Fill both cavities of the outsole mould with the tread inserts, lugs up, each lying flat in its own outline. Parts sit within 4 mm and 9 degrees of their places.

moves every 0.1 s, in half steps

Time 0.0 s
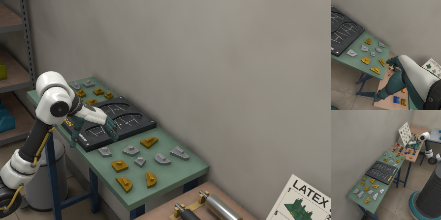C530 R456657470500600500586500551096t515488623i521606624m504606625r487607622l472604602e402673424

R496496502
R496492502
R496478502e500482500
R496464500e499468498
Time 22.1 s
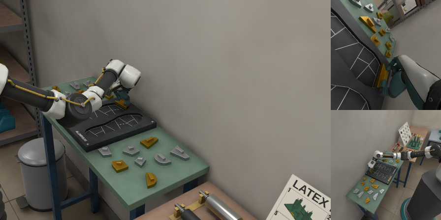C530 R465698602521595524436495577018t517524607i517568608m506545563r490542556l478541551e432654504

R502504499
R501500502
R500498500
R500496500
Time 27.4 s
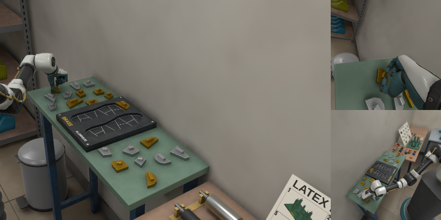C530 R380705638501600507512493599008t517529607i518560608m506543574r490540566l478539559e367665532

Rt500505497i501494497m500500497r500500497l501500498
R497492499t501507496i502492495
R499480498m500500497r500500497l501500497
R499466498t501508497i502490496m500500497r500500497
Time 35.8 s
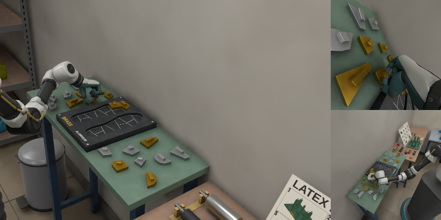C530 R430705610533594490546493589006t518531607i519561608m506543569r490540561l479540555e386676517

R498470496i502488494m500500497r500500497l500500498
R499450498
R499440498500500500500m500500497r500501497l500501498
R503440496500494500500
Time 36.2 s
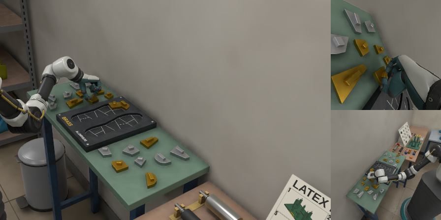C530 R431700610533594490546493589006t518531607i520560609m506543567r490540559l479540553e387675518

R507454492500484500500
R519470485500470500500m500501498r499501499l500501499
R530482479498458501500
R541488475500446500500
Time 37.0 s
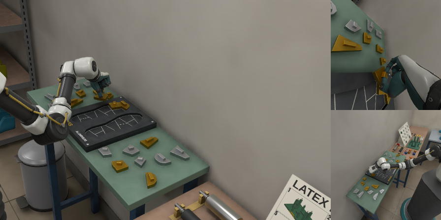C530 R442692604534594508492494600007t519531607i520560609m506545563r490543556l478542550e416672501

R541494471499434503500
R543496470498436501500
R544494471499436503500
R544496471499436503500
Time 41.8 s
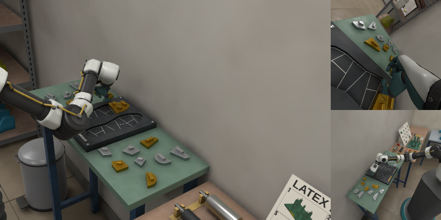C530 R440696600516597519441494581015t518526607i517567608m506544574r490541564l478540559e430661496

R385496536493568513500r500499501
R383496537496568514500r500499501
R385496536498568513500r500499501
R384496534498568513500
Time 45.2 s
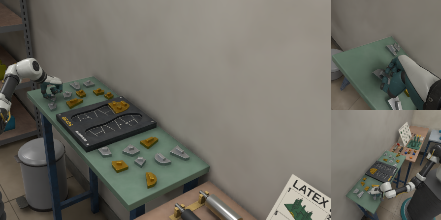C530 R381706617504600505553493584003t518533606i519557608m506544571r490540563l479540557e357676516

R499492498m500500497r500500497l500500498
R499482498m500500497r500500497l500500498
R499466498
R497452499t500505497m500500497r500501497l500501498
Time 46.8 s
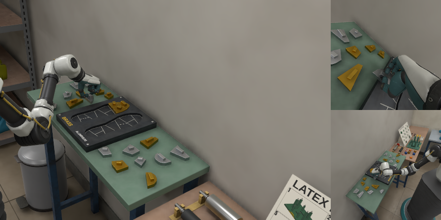C530 R431692598504600505567494574003t518533607i518557608m506545563r490543556l478542551e400678505

R623494451500514500500
R622494451500512500500
R622494451500512500500
R623494451500512500500
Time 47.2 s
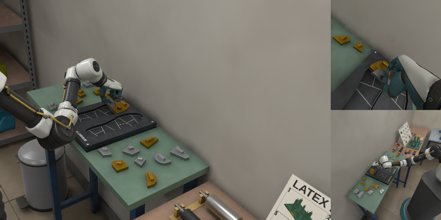C530 R456692589504600505573494568003t518533607i518557608m506545563r490543556l478542551e423669493

R617498452500512500500
R607502457500512500500
R584506465500510500500
R560510476
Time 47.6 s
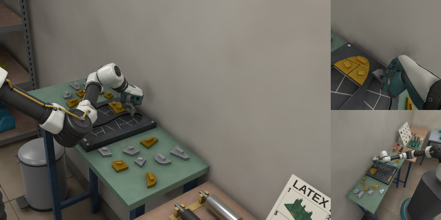C530 R476693581503600504578495563003t518533607i518557608m506545563r490543556l478542551e437657485

R533512486501504497500
R512512493
R501508497
R497504499500500500500
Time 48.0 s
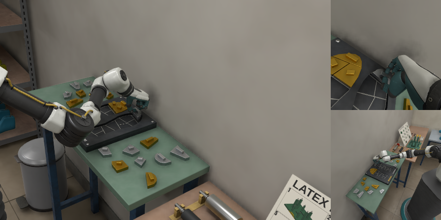C530 R482696579504600504579494561003t518533607i518557608m506545563r490543556l478542551e438656483

R497500499
hold
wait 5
R497496499500498500500
R499498498498496501500
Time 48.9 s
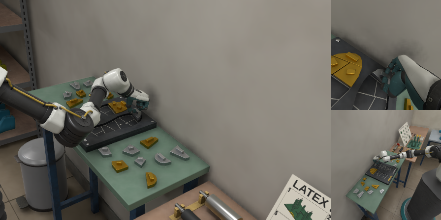C530 R482697579504600504579494561003t518533607i518557608m506545563r490543556l478542551e438657483

R499502498
R499504498
R497508499
R497510499
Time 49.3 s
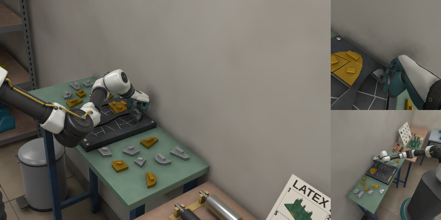C530 R483698579503600504578495562003t518533607i518557608m506545563r490543556l478542551e437657483

R500510500
R503506501
R504502503
hold
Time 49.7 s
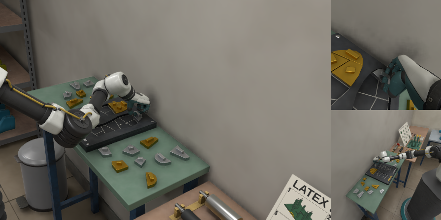C530 R483701579503600504578495562003t518533607i518557608m506545563r490543556l478542551e436658484

R498498501
R497498499
hold
hold
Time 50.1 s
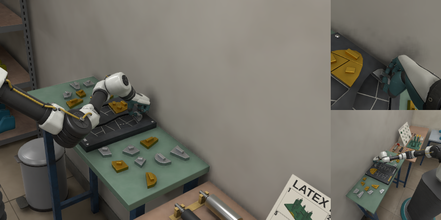C530 R483701579504600504578495562003t518533607i518557608m506545563r490543556l478542551e436659485

hold
Rt500503498i501496498
Rt501500500i500499500
R497492499t500498500i500502500
R497490499t500495500i500504500
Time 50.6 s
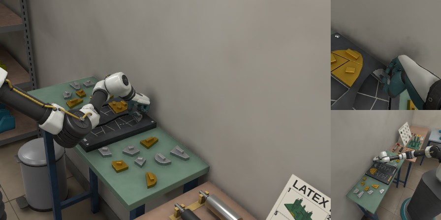C530 R483701579504600504578495562005t518532607i518558609m506545563r490543556l478542551e436659485

R497482499t499490500i499512499m500499503r500499502l500499501
R494478497t499490500i498515499m500499506r500500504l500499504
R482476496i499510499r500499504l500499503
R468478495500498500500i499504500m500500506r500497504l501499505
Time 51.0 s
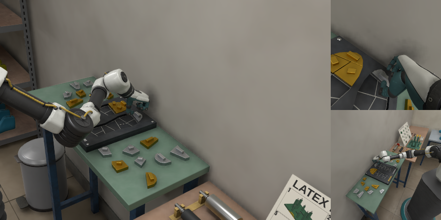C530 R482697579504600504578495562022t517521607i517572607m506544568r490542560l478540555e437657484

R442482493500494500500m500500506r500498504
R418488492500492500500r500498504l501499504
R398492490500490500500r500500502l500500502
R386496487500490500500r500500502
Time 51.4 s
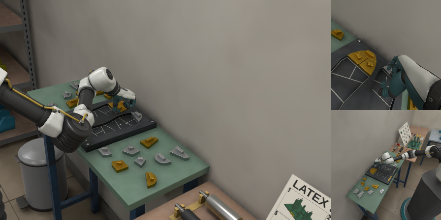C530 R466696577504600504574494567022t517521607i517573608m506544574r490540564l479539559e437658479

R380496489499488498500l500500501
R378498489500488500500r500500502
R381498490500488500500
R382498489500488500500
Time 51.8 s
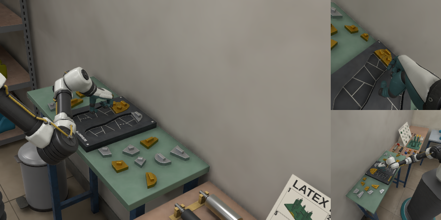C530 R442696575504600505569493572023t517521607i517573608m506544574r490540566l479539560e426670477

R388498491500490500500
R400498493500490500500
R426498495
R452496496500496500500
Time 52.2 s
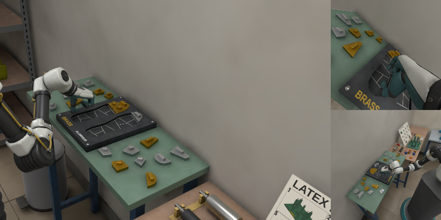C530 R425695574504600506565493576023t517521607i517573608m506544574r490540566l479539560e407682479

R476498497500498500500
hold
hold
hold
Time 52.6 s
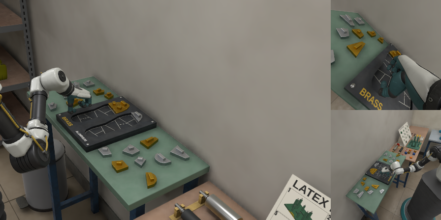C530 R423696573504600506564493576023t517521607i517573608m506544574r490540566l479539560e403684479

hold
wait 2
R497498504
hold
R496498502
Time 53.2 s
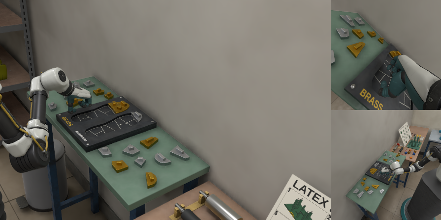C530 R423696574504600506564493576023t517521607i517573608m506544574r490540566l479539560e403684480

hold
hold
B500498496
B499491484
B498482467
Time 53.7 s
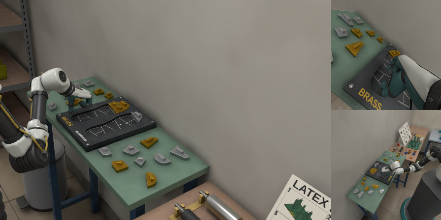C530 R425695572505600505566493575023t517521607i517573608m506544574r490540566l479539560e404684478

B498474451
B497468439
B496463431
B495462430
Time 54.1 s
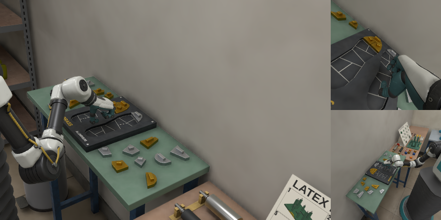C530 R449696556505600505575493565023t517521607i517573608m506544574r490540566l479539560e417684463

B496465434
B496470443
B497477456
B498486473
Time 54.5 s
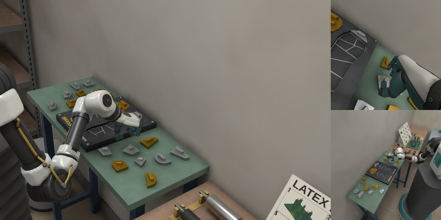C530 R479696528505600504587493549023t517521607i517573608m506544574r490540566l479539560e427684447

hold
hold
hold
hold
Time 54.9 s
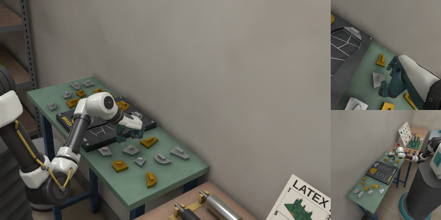C530 R480695525506600504587493548023t517521607i517573608m506544574r490540566l479539560e427684445

hold
hold
hold
hold
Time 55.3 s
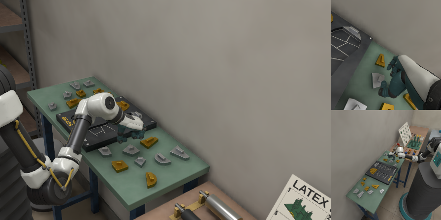C530 R481696525506600504587493548023t517521607i517573608m506544574r490540566l479539560e428684444

hold
R498512501
R499524498
R499526498
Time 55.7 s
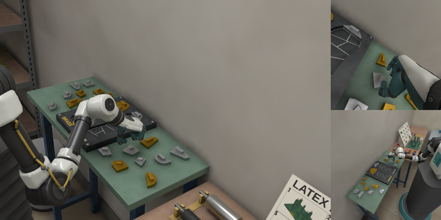C530 R481697525506600504587493548023t517521607i517573608m506544574r490540566l479539560e427684444

R500516500
R498508501
hold
hold
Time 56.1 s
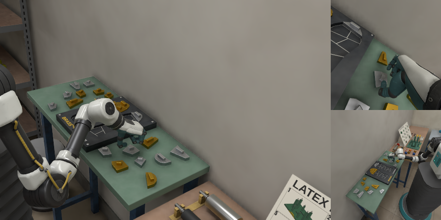C530 R481701525506600504588493548023t517521607i517573608m506544574r490540566l479539560e426684443

hold
hold
R500506500499500498500t500505500i501495500
R499516498
R499522498i501495500
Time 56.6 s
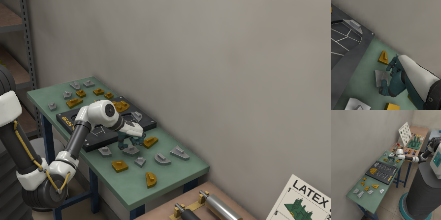C530 R481703525506600503587493548017t517524607i517569608m506544574r490540566l479539560e425685443

R497518499t500502500i500495500
R498512501i500495500
Rt500502500i500495500
Rt500503500i500495500
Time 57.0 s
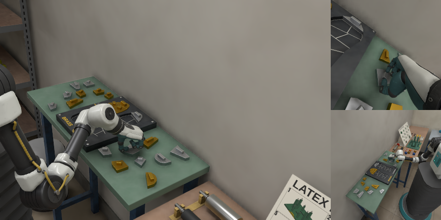C530 R481706524507600503587493548012t517527607i518563608m507544574r490540566l479539560e424685442

Rt501504500i501495500
Rt501504500i501495500
Rt500501499i500498499
Rt500503497i501496497m500500499r500501498l500500498
Rt500507496i501493495m500500497r500500497l501500497
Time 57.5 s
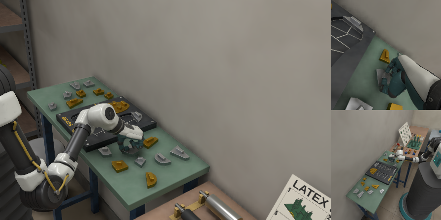C530 R481706524507600503587493548008t518529607i518560608m507544573r490540566l479539559e424685442

Rr500500497
R498492501t501508497i502491496m500500497r500500497l501501497
R496480502m500500497r500500497
R498466501m500500497r500500497l500500498
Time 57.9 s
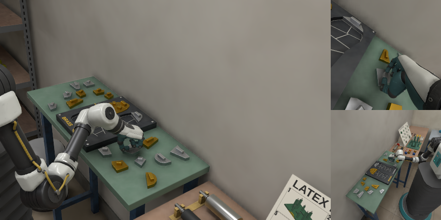C530 R481705524506600503587493548007t518531607i519560608m507544569r490540562l479540555e425685442

R498452501m500500497r500500497l500500498
R497448506500496500500
R495454516500490500500m500500497r500501497l500501498
R493466533498478501500
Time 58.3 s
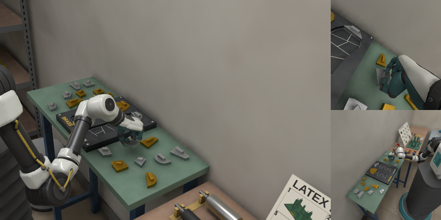C530 R481696526506600504586493550007t518531607i519560608m507544566r490540559l479540553e428684444

R490478553498464501500t500507496i501490495m500500497l500501498
R487484569500452500500m500501498r499501499
R485488581501444502500
R484488587501440502500
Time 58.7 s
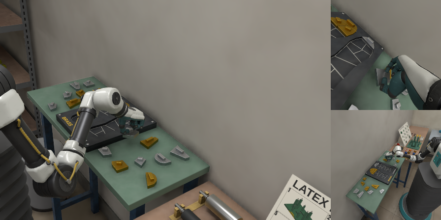C530 R479693538505600504568494573007t518531607i519560608m507545563r490541557l478541551e431683453

R483490589501438502500i501491495r500501499
R483494589500438500500
R483494589500438500500
R483496589500438500500
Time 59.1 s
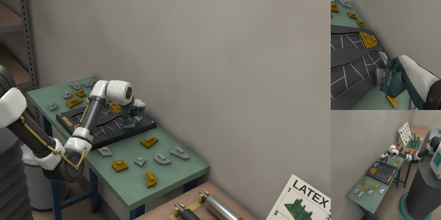C530 R476692555502600505532495595007t518531607i519560608m507545563r490542556l478541551e434679467

R481496590501438502500
R482500583501442502500
R482504576501446502500
R487508560502456499500
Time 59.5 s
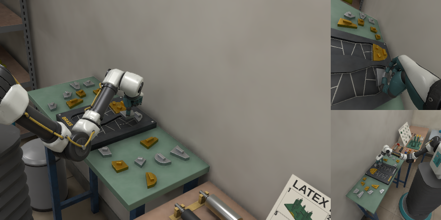C530 R473693572499600505492495600007t518531607i519560608m507545563r490542556l478541551e436671484

R489510542502468499500
R492512523502482499500
R495510507
R497506499
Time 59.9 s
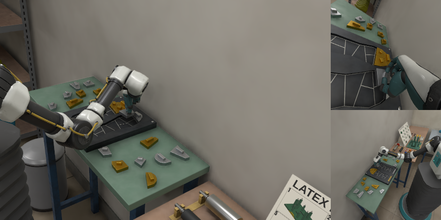C530 R472696579498600505477494597007t518531607i519560608m507545563r490542556l478541551e436667490

R496504497
R497500499
hold
hold
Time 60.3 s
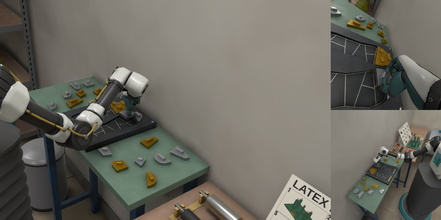C530 R472697579498600506477494597007t518531607i519560608m507545563r490542556l478541551e436668490

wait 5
R498496496
hold
hold
R496494497
hold
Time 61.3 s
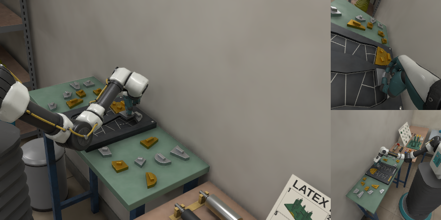C530 R472697578498600506477494597007t518531607i519560608m507545563r490542556l478541551e436668490

hold
R497496499499500498500
R497498499
R497500499499498498500
R496504497
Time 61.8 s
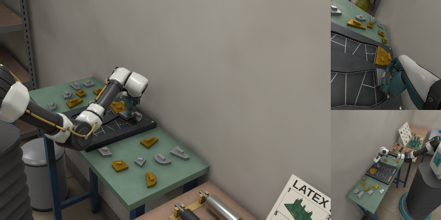C530 R472698578499600505477495597007t518531607i519560608m507545563r490542556l478541551e435668490

R496508497
R497510499
R496508502
R497506504
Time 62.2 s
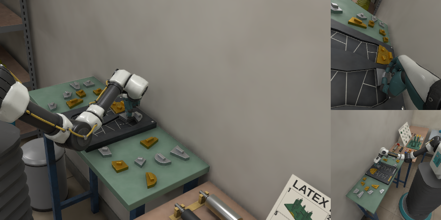C530 R472700578499600505476495597007t518531607i519560608m507545563r490542556l478541551e435668490

R497502504
R497500504
hold
R497500499
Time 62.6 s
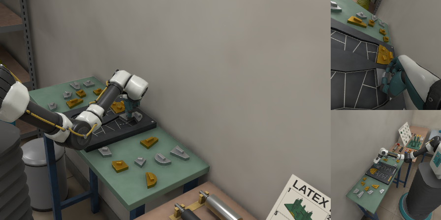C530 R472701579499600505476495597007t518531607i519560608m507545563r490542556l478541551e435668491

hold
hold
Rt500505497i501493496
R496496497t500502499i500497499
R496492497t500499500i500501500
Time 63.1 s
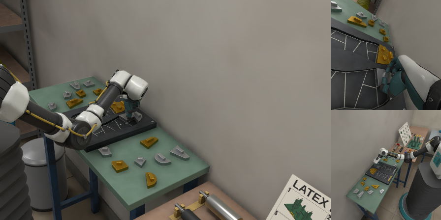C530 R472701579499600505476495597007t518531607i518561608m507545563r490542556l478541551e435668491

R497490499t500496501i500503500
R499482498t500494501i500505500
R499476494t499492500i499510499m500499505r500500503l500500503
R497474481500494500500t499496499i499507499m500500506r500499504l500499503
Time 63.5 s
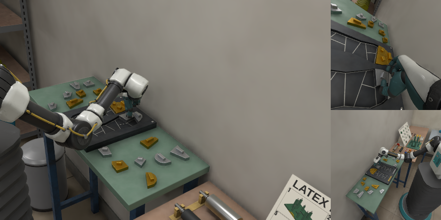C530 R472698578499600505476495597019t518523608i518569608m507544566r490542558l478541553e435668490

R495478466500486500500t499499498m500500506r500498507l501498506
R497482440500472500500m500500506
R498486414500458500500i500499500m500499505r500499505l500500503
R499492391500448500500t500501500r500500502l500500502
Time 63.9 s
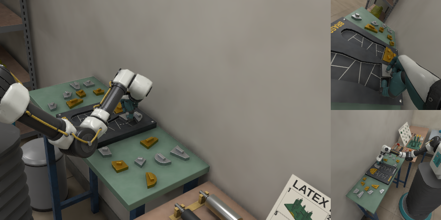C530 R472696566499600505456495590019t517523606i517570608m507544573r490540565l478540558e441669482

R498494380501442502500r500500502
R497496374499440503500
R497496374499438503500l500500501
R496496372499438503500
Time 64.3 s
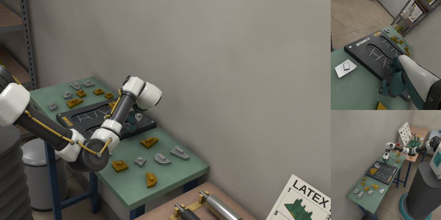C530 R472696541496600504424495565018t517524606i517570608m507544574r490540566l478539559e453667463

R496496372499438503500
R496496372499438503500
R497498374499438503500
R497504383499444503500
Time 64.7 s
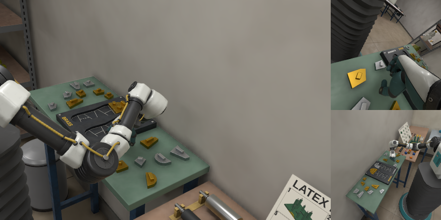C530 R471696520495600502406494534018t517524606i517570608m507544574r490540566l478539559e462658444

R498510396499450503500
R498516421498462501500
R499518448498474501500
R497516474
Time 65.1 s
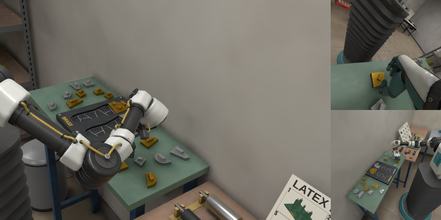C530 R471699502494600500400494506018t517524606i517570608m507544574r490540566l478539559e465652434

R497512490
R498508501500500500500
hold
hold
